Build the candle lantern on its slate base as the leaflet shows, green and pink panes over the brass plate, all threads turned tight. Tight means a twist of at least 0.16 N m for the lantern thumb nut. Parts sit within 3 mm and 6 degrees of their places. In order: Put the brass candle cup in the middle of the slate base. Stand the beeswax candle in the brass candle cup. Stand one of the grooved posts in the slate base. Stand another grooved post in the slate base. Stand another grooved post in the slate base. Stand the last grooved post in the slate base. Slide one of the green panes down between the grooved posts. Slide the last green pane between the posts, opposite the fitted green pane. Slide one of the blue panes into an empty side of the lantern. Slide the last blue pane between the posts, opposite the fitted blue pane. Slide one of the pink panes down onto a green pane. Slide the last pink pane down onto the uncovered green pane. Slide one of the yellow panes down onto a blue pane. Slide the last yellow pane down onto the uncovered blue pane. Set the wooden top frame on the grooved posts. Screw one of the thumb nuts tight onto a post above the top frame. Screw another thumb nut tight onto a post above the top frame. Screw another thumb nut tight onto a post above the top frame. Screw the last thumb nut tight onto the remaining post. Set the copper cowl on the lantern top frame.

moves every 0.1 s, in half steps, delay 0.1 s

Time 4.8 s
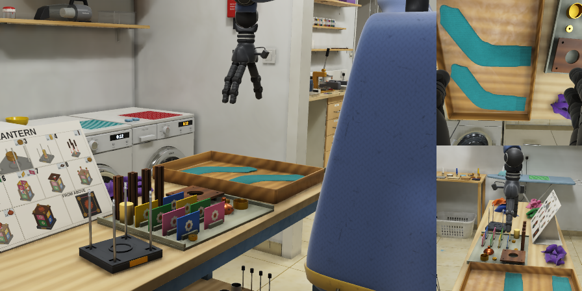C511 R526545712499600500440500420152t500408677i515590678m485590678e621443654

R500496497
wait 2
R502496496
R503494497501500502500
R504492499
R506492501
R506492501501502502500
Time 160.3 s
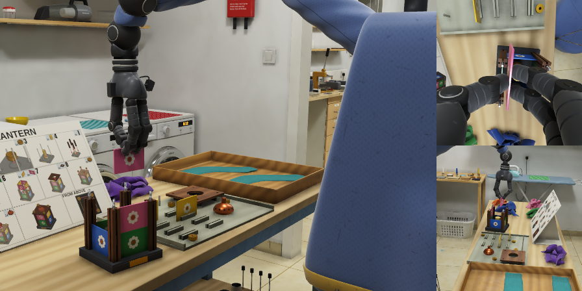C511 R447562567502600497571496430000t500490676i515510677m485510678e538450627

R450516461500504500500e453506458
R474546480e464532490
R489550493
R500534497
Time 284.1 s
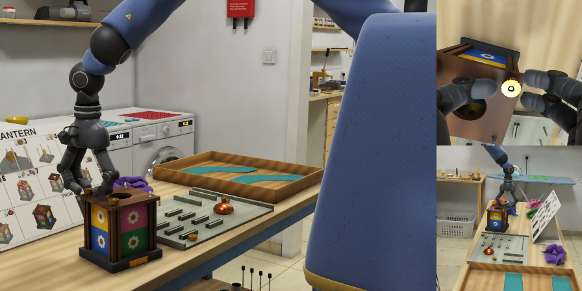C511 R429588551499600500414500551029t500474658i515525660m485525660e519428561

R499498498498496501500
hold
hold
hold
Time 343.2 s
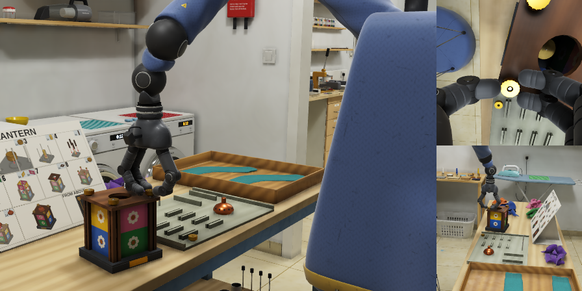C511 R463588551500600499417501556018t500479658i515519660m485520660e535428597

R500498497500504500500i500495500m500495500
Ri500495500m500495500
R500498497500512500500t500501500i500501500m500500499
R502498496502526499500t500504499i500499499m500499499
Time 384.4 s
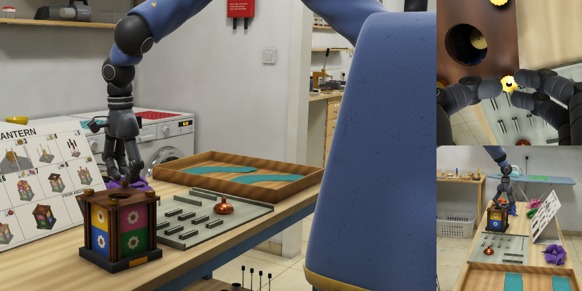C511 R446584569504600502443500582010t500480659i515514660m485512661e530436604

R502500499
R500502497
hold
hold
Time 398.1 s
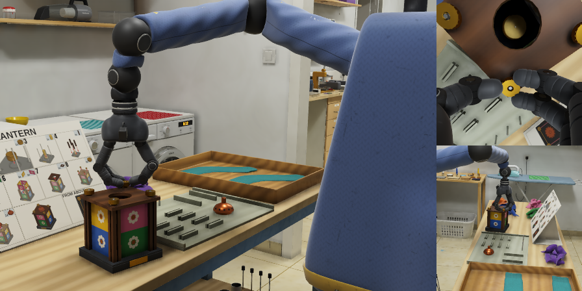C511 R446588570499600500400499505010t500481659i515514660m485514660e529480637

R500496497
hold
hold
hold
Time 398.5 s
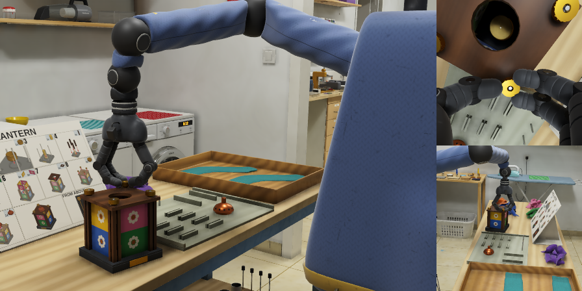C511 R446588570499600500404500530010t500481659i515514660m485514660e528481638

hold
hold
Rt500507496i500495498
R502496496
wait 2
Rt500505497i500496498m500496498e501488494
R500496497502498499500t500501499i500499499m500499499
Rt500499500i500501500m500501500e499486493
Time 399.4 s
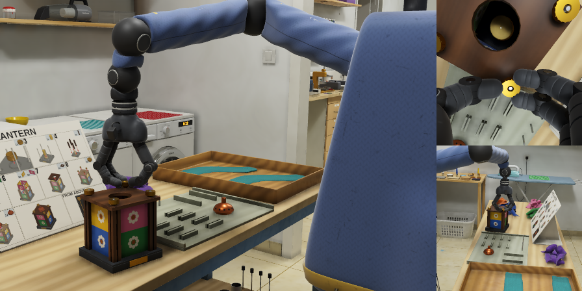C511 R446588570500600500404500529011t500481658i515514661m485514660e528480638

R500496497500496500500t500498500i500502500m500502500
R500496497500492500500t500497500i500503500m500503500
R500498497500486500500t500496500i500505500m500505500
R500498497500470500500t500494500i500510499m500510499
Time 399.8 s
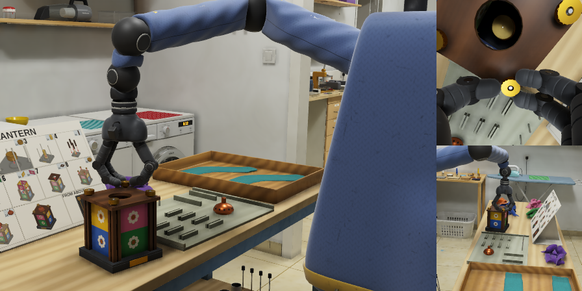C511 R447587570500600500403500525017t500478659i515517661m485517661e528478636

R502498499500450500500t500496500i500508499
R502496499500426500500t500498500i500504500m500505500e503482495
R502498499500410500500i500501500m500501500
R500498497500402500500e504472489
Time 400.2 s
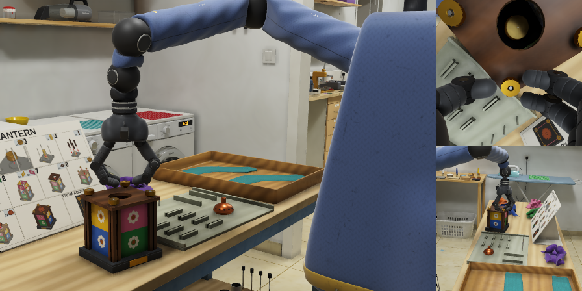C511 R446587570500600500401500483029t500473658i515525660m485525660e529476636

R500498500500400500500
R500496500500400500500
R502498499500400500500e503476487
R500498497500400500500
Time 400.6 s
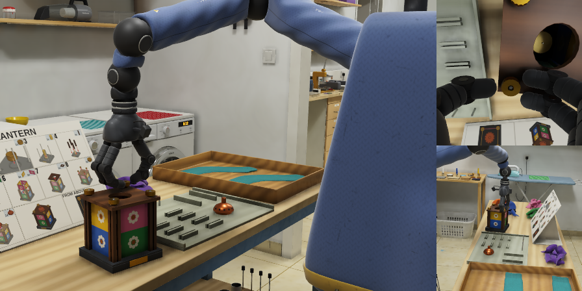C511 R446588570500600500437500423029t500473658i515525660m485525660e530470633

R497496497500400500500e499472483
R497498497500400500500
R499498498500400500500e501472482
R500498497500400500500
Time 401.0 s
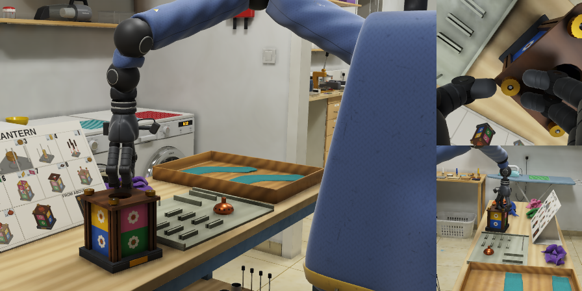C511 R446588570499600500504500400029t500473658i515525660m485525660e530464630

R500496497500398500500e501470479
R499496496500396500500
R499498496500396500500e498470476
R500498497500394500500
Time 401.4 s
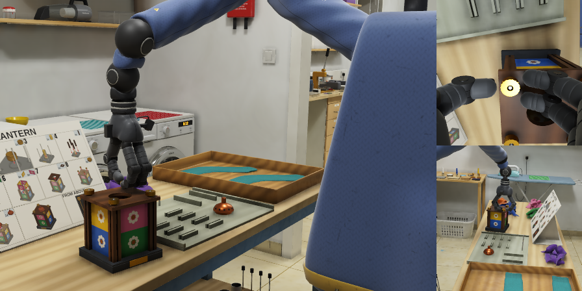C511 R446587570500600500571500429029t500473658i515525660m485525660e530457625

R500496497500394500500
R500496497500396500500e500470472
R501498494500396500500
R501496494500396500500e499468467
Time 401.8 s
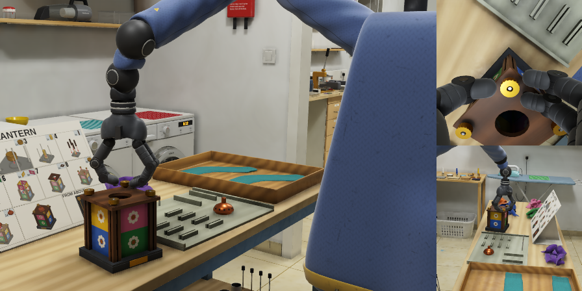C511 R446588570500600500600500497029t500473658i515525660m485525660e531450620

R500498497500396500500
R502498499500396500500e499468467
R503498497500396500500
R502496496500396500500
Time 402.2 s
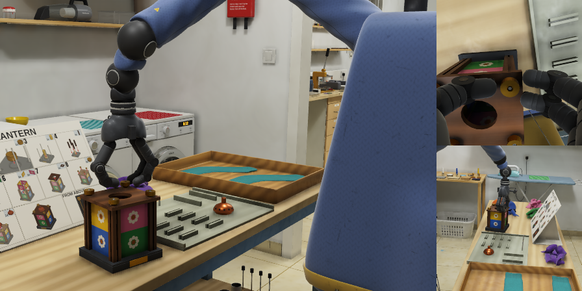C511 R446588570500600500575500567029t500473658i515525660m485525660e531443612

R502498496499394498500e498472463
R503498497499394498500
R503496497500394500500
R502496496500396500500e499474460
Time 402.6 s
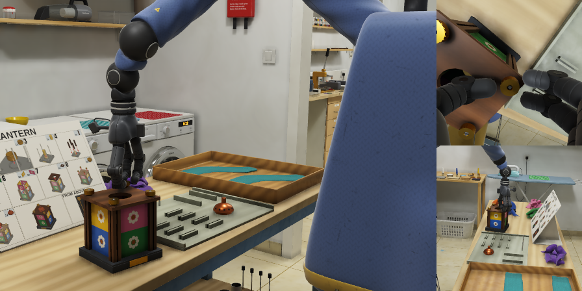C511 R446588569500600500507500600029t500473658i515525660m485525660e531436604

R502496499500396500500
R502498499500396500500e495476455
R502498499497406500500
R500498497499442498500
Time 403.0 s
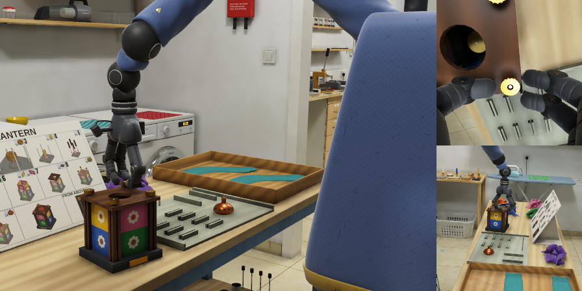C511 R446587569500600501437499578029t500473658i515525660m485525660e531429595

R500498500500478500500
hold
hold
R501496494500502500500t500506500i500495500m500495500
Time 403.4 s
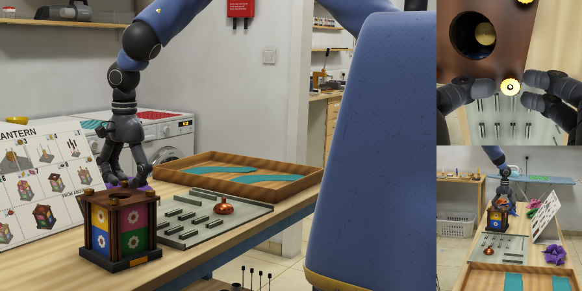C511 R446588570500600500425500566029t500473658i515525660m485525660e531428592

R499496493
R499498496500502500500i500495500m500495500
Rt500503500i500495500m500495500
R500498497500502500500i500495500m500495500
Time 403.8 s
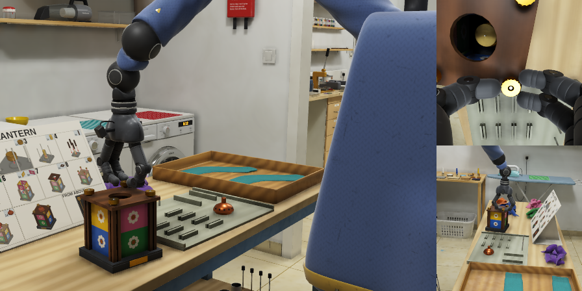C511 R446588569500600500425500567019t500479659i515520660m485520660e531428592

R500496497501504502500t500499500i500495500m500495500
Rt500497500i500495500m500495500
R500498497500506500500i500500499m500495500
R499498496500518500500t500502499i500499499m500499499
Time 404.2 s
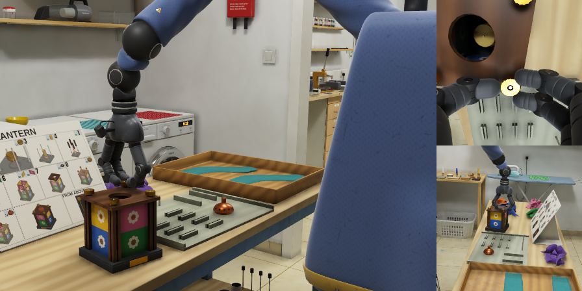C511 R446587569499600500427499568015t500478659i515516661m485515660e531428592

R501498494500534500500t500506498i500497498m500498498e496520527
R501498494500554500500t500508497i500494498m500496497
R500498497500570500500t500507497i500494497m500494497
R499498496500586500500i500494498m500493497
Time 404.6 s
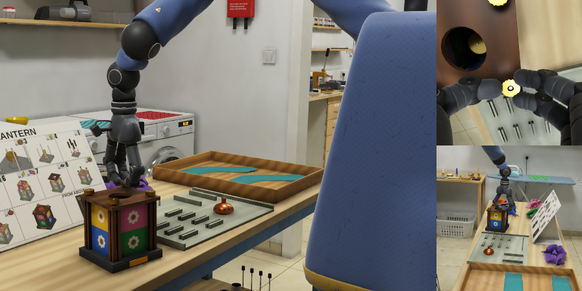C511 R446587569499600500450500587011t500481658i515514660m485515660e531431597

R499498496502598499500t500506498
R500498497503604500500m500493497
R500498497501606502500i500495497
R500498497501606502500e496536539
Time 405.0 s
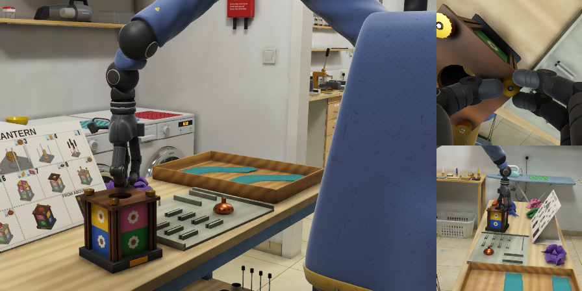C511 R446587569499600500518500598010t500482658i515513660m485515660e531437606

R500498497500606500500
R499498496502604499500
R500498497500604500500e494540533
R500498497501604502500
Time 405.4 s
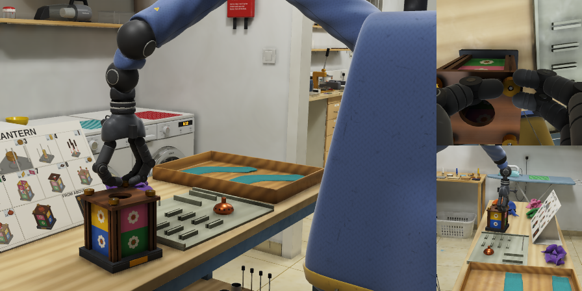C511 R445587569500600500581500559010t500482658i515513660m485515660e531444614

R500498497503606500500
R500498497502606499500e493538526
R500498497500606500500
R500498497500604500500
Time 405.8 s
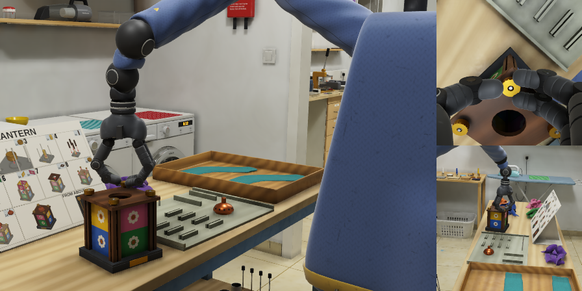C511 R446587570499600500599500487010t500482658i515513660m485515660e531451621

R500498497500604500500e493536523
R500498497502604499500
R502498496502604499500
R502498496500604500500e495536519
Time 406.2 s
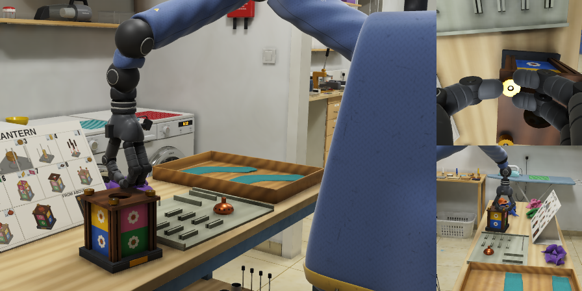C511 R446588570500600500563500423010t500482658i515513660m485515660e530458626

R502498496500602500500
R502496496500600500500
R500498497502600499500e493534516
R502498496502600499500
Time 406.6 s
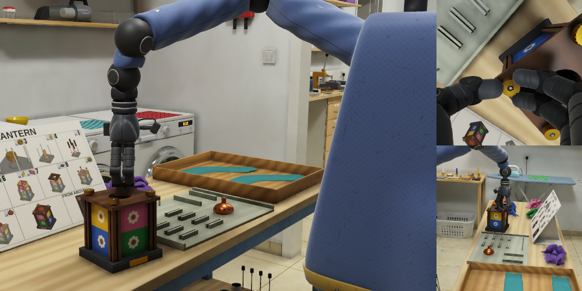C511 R446588570499600500504500400010t500482658i515513660m485515660e530465631

R501496494500602500500e494530512
R502498496500602500500
R500496497500600500500
R499496496500600500500e494530512
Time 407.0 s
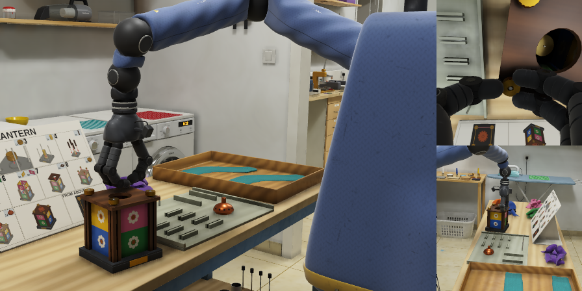C511 R446588570500600500430500429010t500482658i515513660m485515660e530471634

R499496496500600500500
R500496497500600500500
R500496497500600500500e498528510
R500496497501598502500
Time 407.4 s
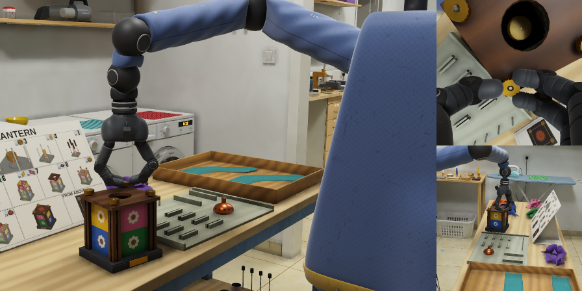C511 R447588570500600500400500493010t500482658i515513660m485515660e529477636

R500496497501568502500
R500496497500530500500
hold
hold
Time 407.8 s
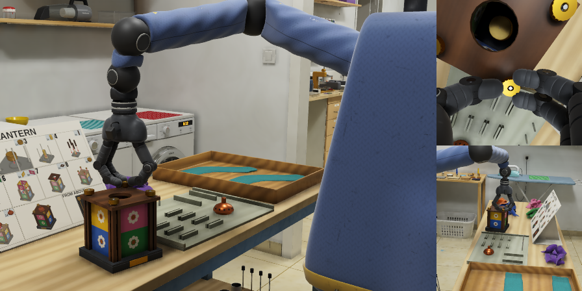C511 R446588570500600500405500532010t500482658i515513660m485515660e528481637

Rt500504498i500496497m500495497e503488497
R500496497500498500500t500502499i500498499m500498499e503480495
Rt500499500i500501500m500501500e503486497
R500496497501496502500t500498500i500502500m500502500
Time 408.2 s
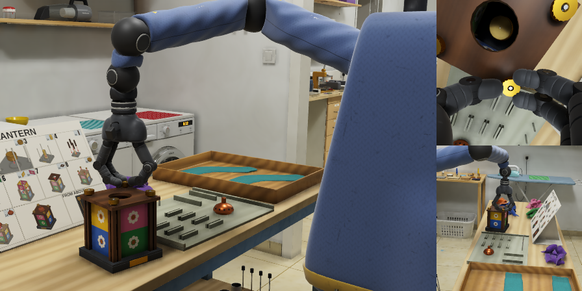C511 R446588570500600500405500532011t500481658i515514660m485515660e528478636

R502498499501492502500t500497500i500503500m500503500
R502498499500484500500t500496500i500504500m500504500
R502498499500468500500t500493500i500511499m500509499
R500498497500450500500t500496500i500511499m500507499
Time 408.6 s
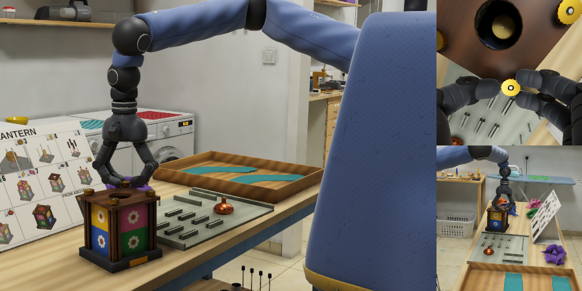C511 R447587570500600500403500526017t500478658i515517660m485518661e528477636

R500498497500428500500i500506500m500504500e502482493
R500498497500410500500
R500496497500400500500e504474489
R500498500499398498500i500499500
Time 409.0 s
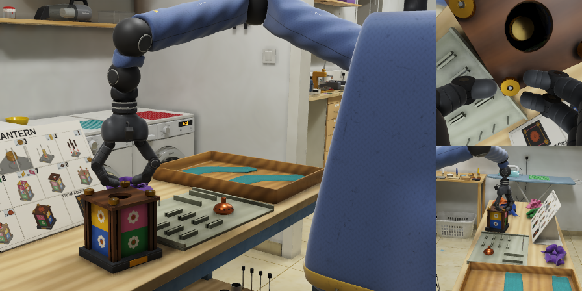C511 R447588570499600500405499469029t500474658i515526660m485525660e529473635

R500496500499398498500e503474487
R499498498500400500500
R500496497500400500500e500472484
R500498497500400500500
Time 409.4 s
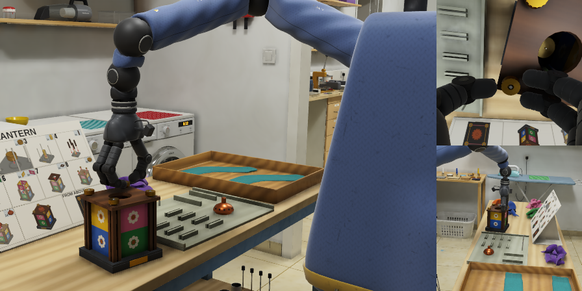C511 R446587570500600500450500413028t500474658i515525660m485525660e530467632

R499498498500400500500e501472482
R500498497500400500500
R499498496500398500500e501470479
R497496497500398500500
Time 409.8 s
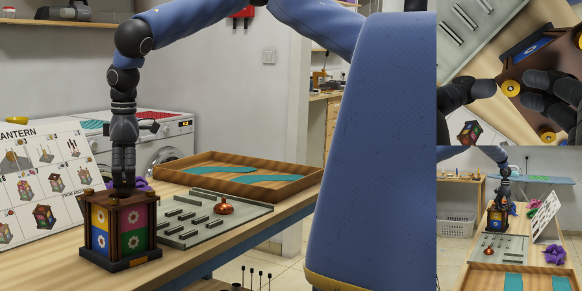C511 R446588570500600500520500402028t500474658i515525660m485525660e530461628

R500498497500400500500
R500496497500398500500e500470477
R500498497500396500500
R499496496500396500500e500468472
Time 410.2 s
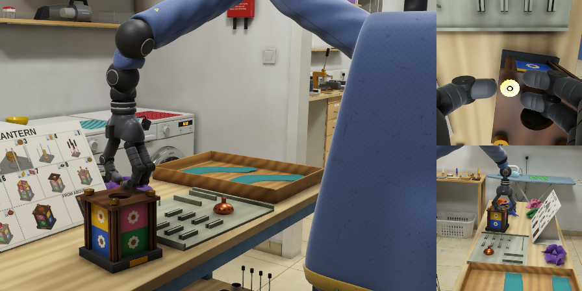C511 R446588570500600500581500441028t500474658i515525660m485525660e531455623

R501498494500394500500
R499496496500394500500e500468469
R500498497500396500500
R502498496500396500500e499468467
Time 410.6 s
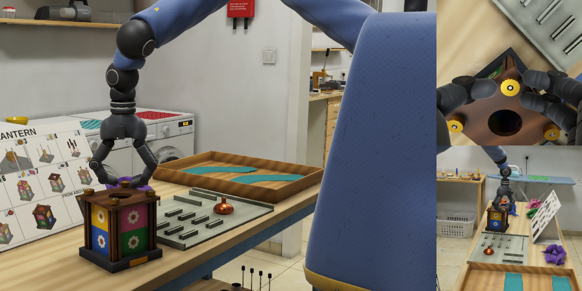C511 R445587570500600500599500513028t500474658i515525660m485525660e531447617

R502498496499394498500
R500496497500394500500
R502498496500394500500e500472464
R502496496500394500500
